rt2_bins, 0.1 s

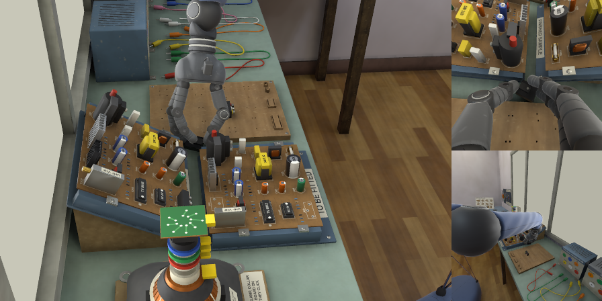R 828 -38 809, -5 58 -81, 95 27 14, 25, tips 0 -27 181, 15 11 178, -15 30 182. Base. Camera 624 946 1591, 11 -76 -64, -99 -16 3

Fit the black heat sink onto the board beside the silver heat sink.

0 128 128 130 128 128 128 238 128 128 128 128 128 128 128 128 128 128 128 128
